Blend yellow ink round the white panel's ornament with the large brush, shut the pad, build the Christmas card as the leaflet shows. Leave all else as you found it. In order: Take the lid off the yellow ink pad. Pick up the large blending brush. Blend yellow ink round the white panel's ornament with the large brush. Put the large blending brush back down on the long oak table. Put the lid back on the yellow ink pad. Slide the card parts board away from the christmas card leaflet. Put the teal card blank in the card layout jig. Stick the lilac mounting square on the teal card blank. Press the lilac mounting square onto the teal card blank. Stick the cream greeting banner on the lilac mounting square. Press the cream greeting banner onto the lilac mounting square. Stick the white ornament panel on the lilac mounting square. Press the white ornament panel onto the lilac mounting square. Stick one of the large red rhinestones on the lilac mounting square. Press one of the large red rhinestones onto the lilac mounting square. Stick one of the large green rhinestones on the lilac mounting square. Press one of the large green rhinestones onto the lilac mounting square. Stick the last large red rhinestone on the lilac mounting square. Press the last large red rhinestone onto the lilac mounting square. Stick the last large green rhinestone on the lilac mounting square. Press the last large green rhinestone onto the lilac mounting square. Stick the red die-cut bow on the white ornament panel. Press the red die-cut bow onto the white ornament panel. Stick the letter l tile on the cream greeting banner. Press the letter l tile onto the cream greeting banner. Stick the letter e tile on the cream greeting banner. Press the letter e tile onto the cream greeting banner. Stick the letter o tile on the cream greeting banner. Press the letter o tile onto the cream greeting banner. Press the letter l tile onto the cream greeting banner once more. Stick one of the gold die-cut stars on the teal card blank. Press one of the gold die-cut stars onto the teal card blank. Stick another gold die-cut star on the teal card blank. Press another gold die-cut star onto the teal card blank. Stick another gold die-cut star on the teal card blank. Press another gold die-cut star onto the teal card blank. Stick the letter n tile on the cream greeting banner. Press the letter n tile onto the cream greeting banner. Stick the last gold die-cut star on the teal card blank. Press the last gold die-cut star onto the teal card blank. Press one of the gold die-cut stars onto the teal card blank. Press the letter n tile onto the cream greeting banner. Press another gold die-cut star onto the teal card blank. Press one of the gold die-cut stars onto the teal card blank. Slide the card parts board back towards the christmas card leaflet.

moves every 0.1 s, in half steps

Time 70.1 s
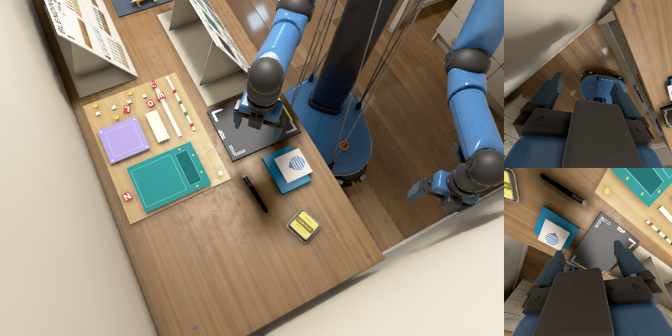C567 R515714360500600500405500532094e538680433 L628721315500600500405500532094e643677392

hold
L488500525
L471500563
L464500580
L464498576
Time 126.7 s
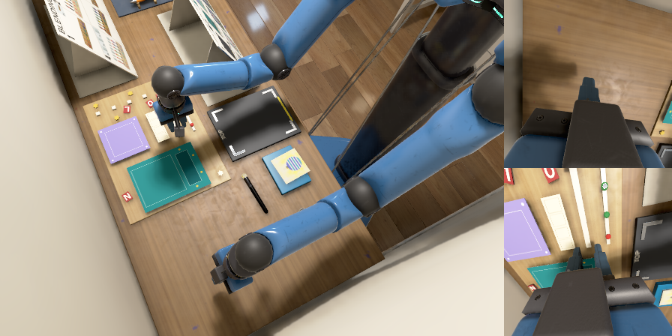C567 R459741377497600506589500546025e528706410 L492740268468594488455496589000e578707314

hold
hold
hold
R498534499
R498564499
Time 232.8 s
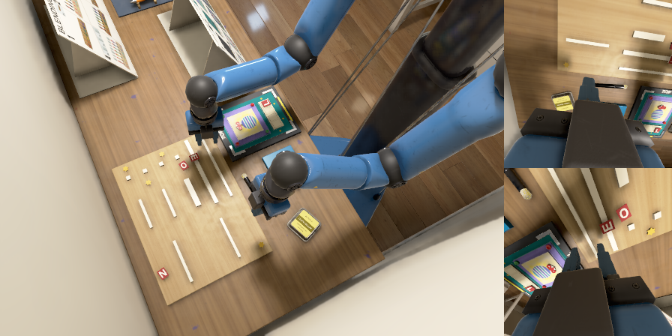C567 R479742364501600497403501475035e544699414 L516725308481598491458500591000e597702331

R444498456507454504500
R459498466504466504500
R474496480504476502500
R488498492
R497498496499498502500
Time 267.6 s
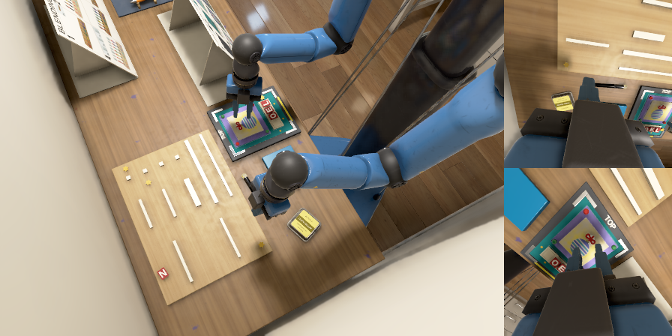C567 R504738384498598479400500508027e573706434 L516725308481598491458500591000e597702331

R420496428487528503500
R418498432489526504500
R417500433489524504500
R416502435489522504500
R415502437492520503500
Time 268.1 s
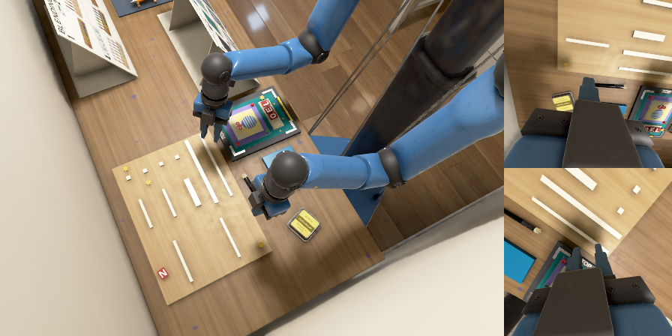C567 R481738364491595471405500531027e555704423 L516725308481598491458500591000e597702331

R414502439494520504500
R414504440493520505500
R414504440493518505500
R412504440493518505500
R412504440493518505500
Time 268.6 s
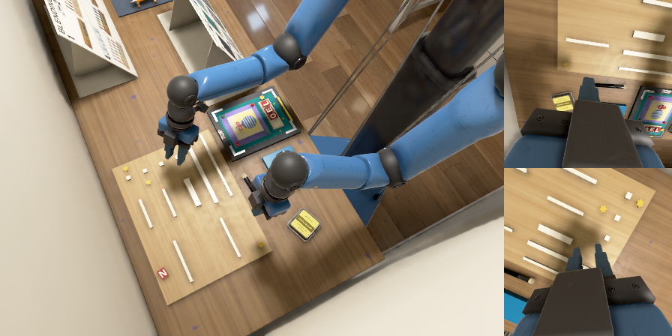C567 R457739347482593467412500548027e536696411 L516725308481598491458500591000e597702331

R415506441493516505500
R424504450496514504500
R436504458496512504500
R453502469498508504500
R469502482498504504500
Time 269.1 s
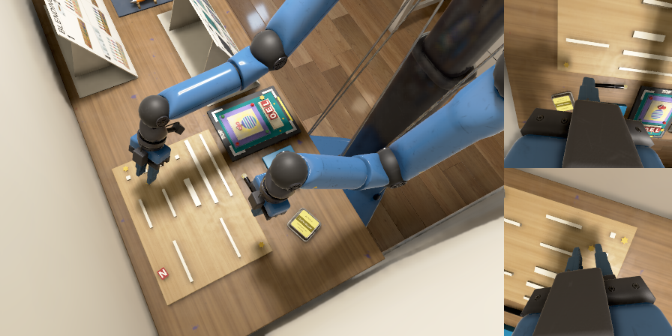C567 R440740335477591466418500557027e521683400 L516725308481598492458500591000e597702331

R486500493499502502500
hold
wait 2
R500500500
hold
hold
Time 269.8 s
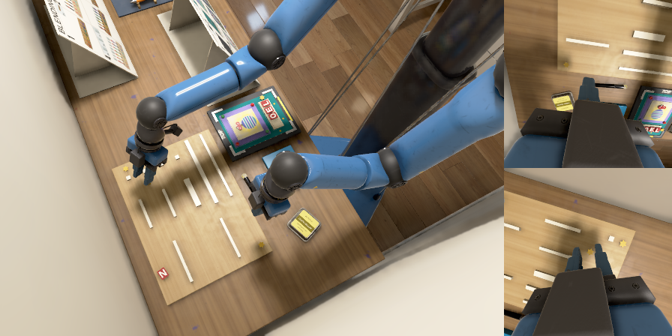C567 R439740334476591466418500558027e520681399 L516725308481598492458500591000e597702331

hold
R498534499499500502500
R498562499499498502500
R500554500
R498530499
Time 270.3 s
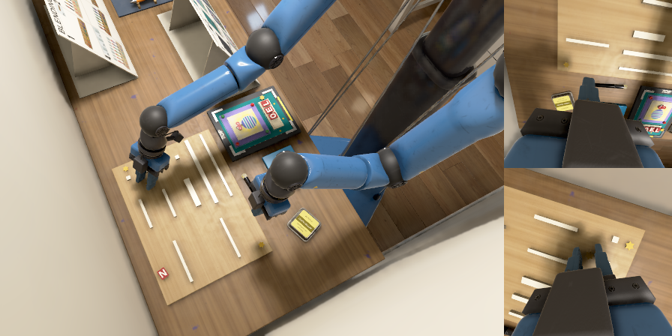C567 R439750334476591465418500557027e518679398 L516725308481598492458500591000e597702331

R500514500
R502508501
hold
hold
R500500500500500500485
hold
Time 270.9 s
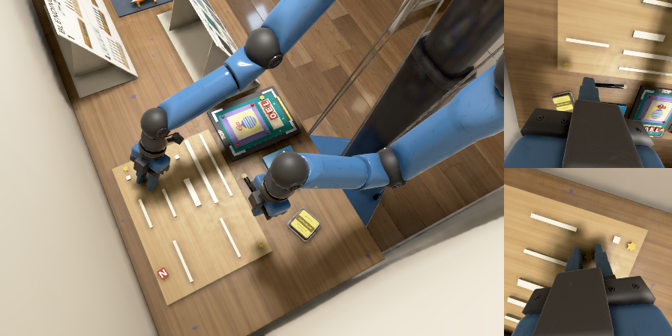C567 R439752334476591465418500557027e517679398 L516725308481598492458500591000e597702331

hold
hold
hold
hold
hold
hold
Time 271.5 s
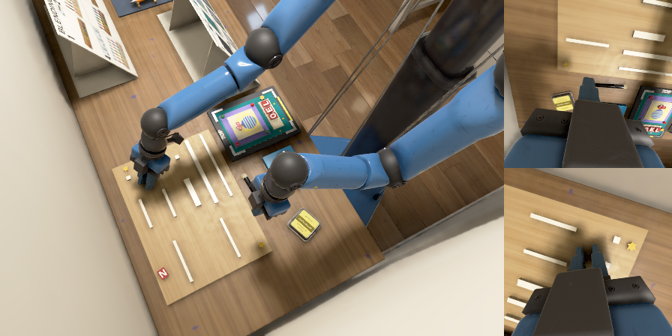C567 R439752334476591465418500557017e517679397 L516725308481598492458500591000e597702331

R504468502500498500500
R512442506500496500500
R545450521500486500500
R579472534500476500500
R596488540500470500500
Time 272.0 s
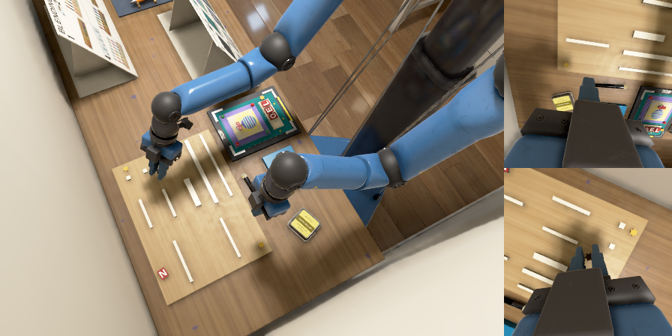C567 R451742339480590462411499546017e527689404 L516725308481598492458500591000e597702331

R602496543500468500500
R602500543501468498500
R601500544501468498500
R601500544499468497500
R601500544498468499500
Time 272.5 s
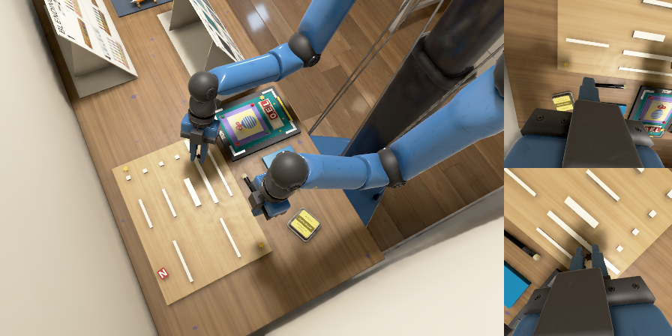C567 R478742352492590458402499518017e547701418 L516725308481598492458500591000e597702331

R602498543500468500500
R604498544501468498500
R603500545501468498500
R601500544500468500500
R601498544500468500500
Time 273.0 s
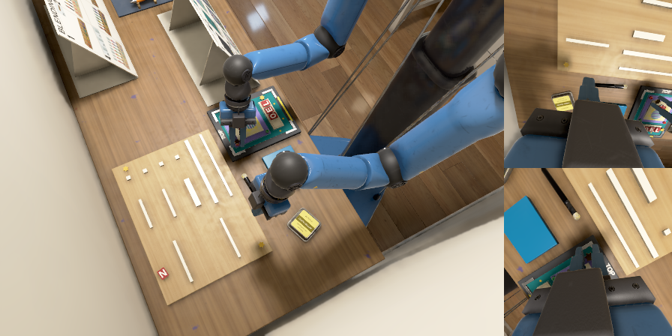C567 R506741364504590457401499488017e567706431 L516725308481598492458500591000e597702331

R603498545501468498500
R603500545501468498500
R599500544500468500500
R588498538500472500500
R575498534501478498500
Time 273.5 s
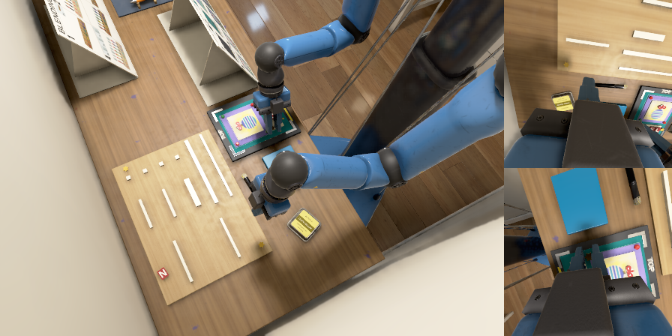C567 R532741376515591461408499461017e585704443 L516725308481598492458500591000e597702331

R553500524501484498500
R535500515498488499500
R519500507
R505500503501498498500
R500500500
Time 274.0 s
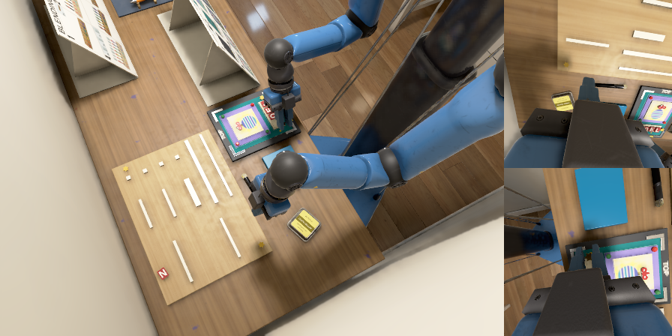C567 R538741379519590462411500454017e591702448 L516725308481598492458500591000e597702331

hold
hold
hold
R497528501
R496554503
R496546503499502502500
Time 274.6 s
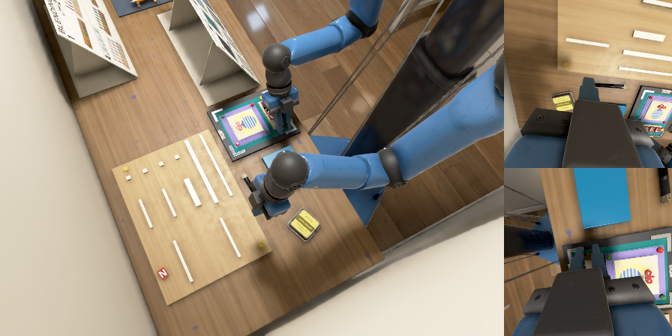C567 R538747379520590462411500454017e591702447 L516725308481598492458500591000e597702331

R499524502
R500512500
hold
R500500500
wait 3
R501496503
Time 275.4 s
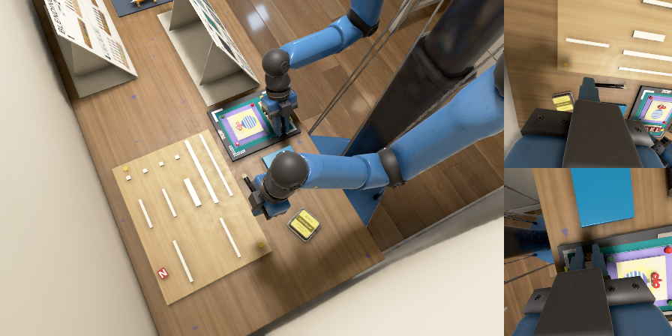C567 R537750379518590462411499455017e592702448 L516725308481598492458500591000e597702331

hold
R500500500
R500502500
R500502500500500500510
R500502500500500500506
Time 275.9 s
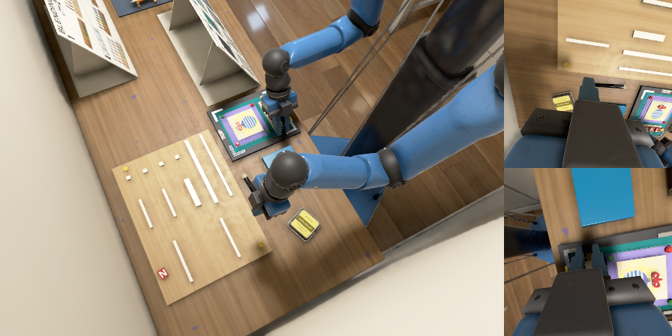C567 R538750380518590462411499455017e592702448 L516725308481598492458500591000e597702331

hold
hold
hold
hold
R500498500502500501500
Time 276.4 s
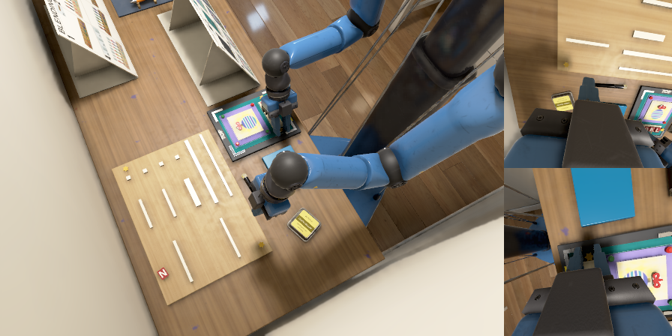C567 R537750380518591462411499455023e592702448 L516725308481598492458500591000e597702331

R499492502513500505500
R498486504524500510500
R497492505530500515500
R496500507536500518500
R495502506537500519500
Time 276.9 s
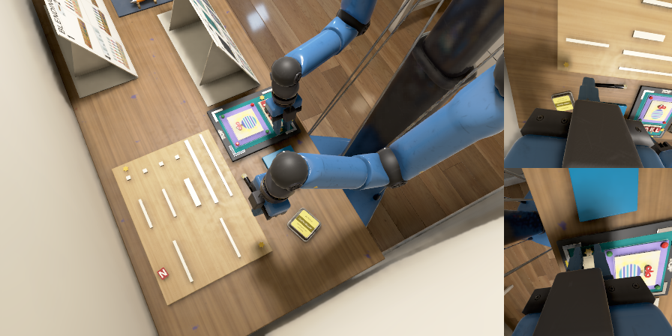C567 R537749381508598483411499455023e586703449 L516725308481598492458500591000e597702331

R497502505534500517484
R498500504521500511500
hold
hold
hold
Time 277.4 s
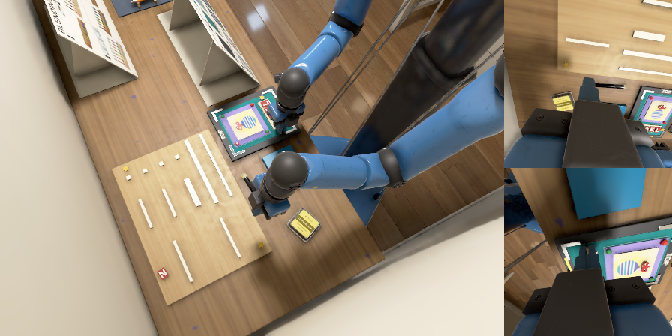C567 R536749382499600500411499455005e581704447 L516725308481598492458500591000e597702331

hold
R500502500
R500510500
R500516500
R500510500
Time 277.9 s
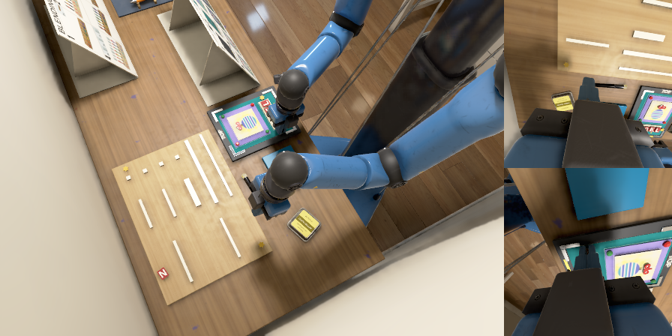C567 R536751382499600500411499455005e581704448 L516725308481598492458500591000e597702331

R500506500
hold
hold
R499476488501504498520 L535510489
R495452470501510498500 L569522479
R490460436500520500500 L584526475
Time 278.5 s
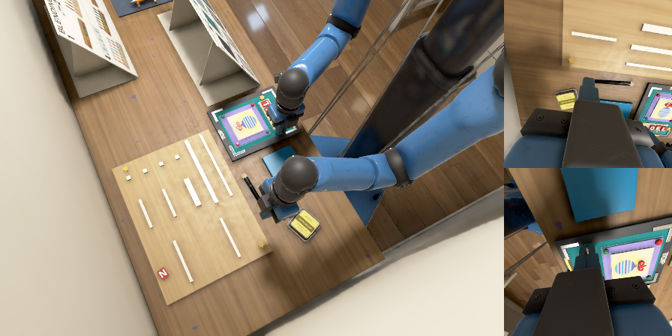C567 R536746379500600500409500458005e578705444 L524727306481598492458500591000e604704332

R485482405500530500500 L584526475
R483494393500536500500 L582526475
R481496392498536499500 L581526474
R481496392498536499500 L580526475
R481494392500536500500 L581524478
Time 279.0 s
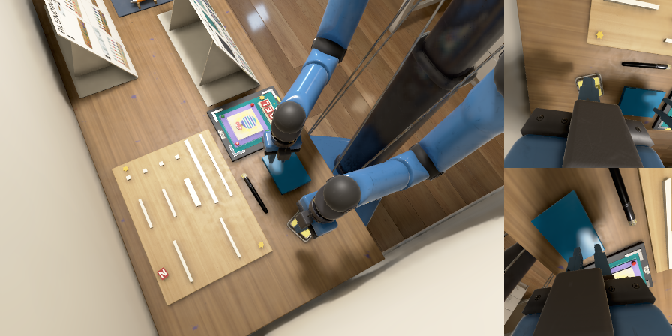C567 R531743350500600500401500489025e565705420 L547734299481598492458499591000e624706339

R483494393500536500500 L573522481
R482496394497536501500 L560518483
R480496393497536501500 L545514487
R480496393498536499500 L527510491
R480496393498536499500 L513506496
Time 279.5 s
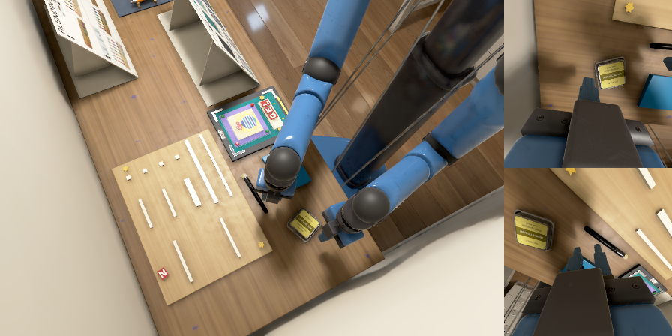C567 R527742324500600501402500520025e556695394 L561739295480598492458499591000e633704347

R482496394497534501500
R484496407497530501500
R486496421497526501500
R489496443497520501500
R494498463500512500500
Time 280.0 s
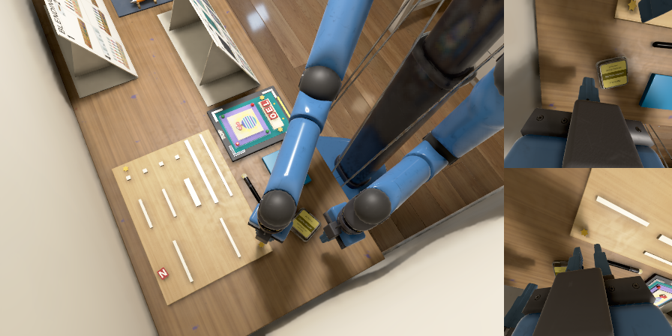C567 R523741297500600500413500549025e550679372 L562739295481598492458500591000e633704348

R497500483500506500500 L499498502
hold
R497500501
hold
hold
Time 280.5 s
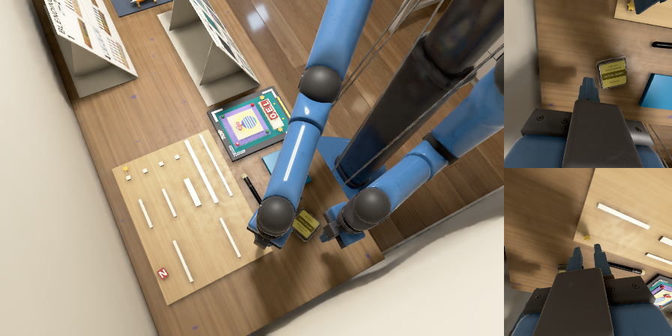C567 R522741295500600500414500552025e549676370 L562739295481598492458500591000e633704348

hold
hold
R501534498498502499500
R500564496498504499500
R499554497
R500528500
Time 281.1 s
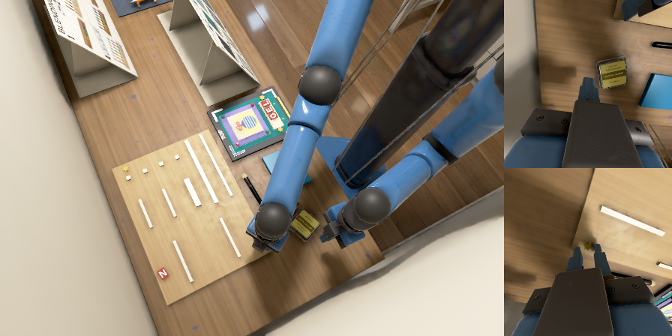C567 R522752294500600500415500553025e548673368 L562739295481598492458500591000e633704348

R500514500
R500508500
R500504500
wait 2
R500500500500500500485
hold
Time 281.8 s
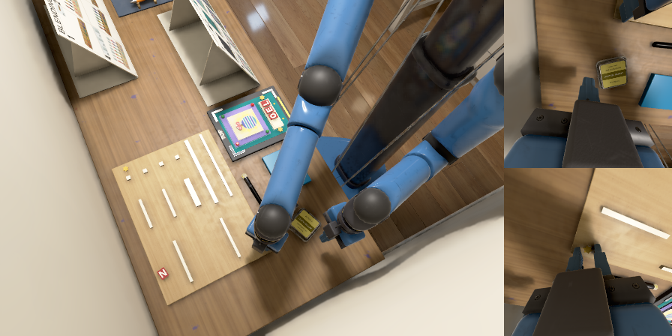C567 R522753294500600499415500553025e548672367 L562739295481598492458500591000e633704348

hold
hold
hold
hold
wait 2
R500470504500502500500
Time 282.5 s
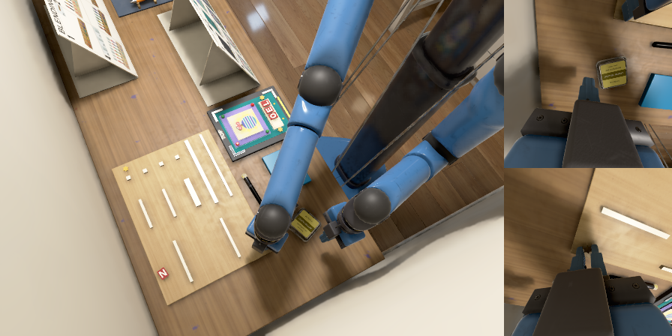C567 R522753294500600499415500553015e548672367 L562739295481598492458500591000e633704348

R502444514
R505454543500506500500
R509474574500510500500
R511488593501512498500
R512496600503514499500
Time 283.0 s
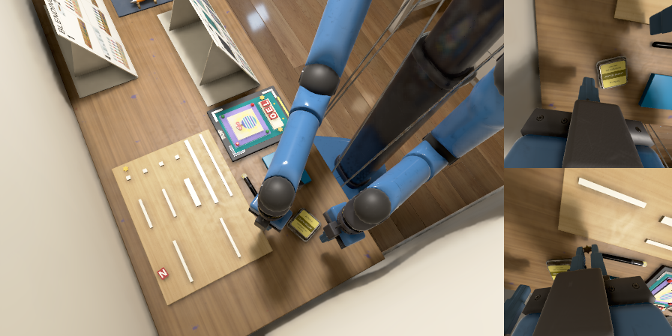C567 R524744308500600499419501559015e552689384 L562739295481598492458500591000e633704348

R511500602503514499500
R511500602500514500500
R511498602500514500500
R510498604503514499500
R512500605503514499500
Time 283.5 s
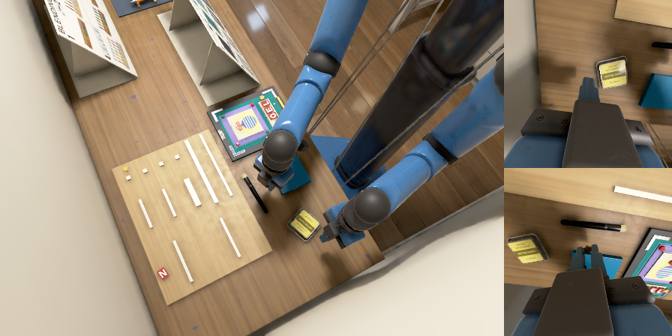C567 R526743336500600499428501569015e559701408 L562739295481598492458500591000e633704348

R512500605502514501500
R511500602502514501500
R511498602500514500500
R511498602501514498500
R511500602503514499500
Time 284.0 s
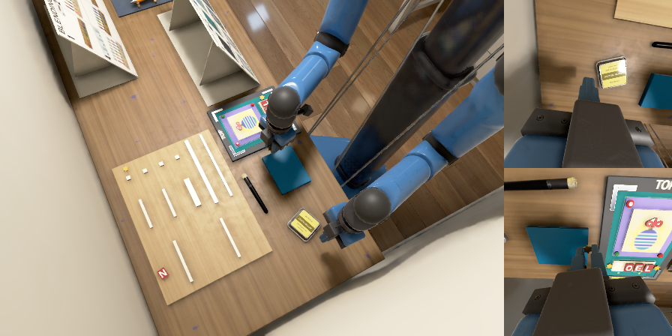C567 R529743365500600498437501578015e570706431 L562739295481598492458500591000e633704348

R511500602502514501500
R511498602500514500500
R511498602500514500500
R512498600502514501500
R510500590502512501500
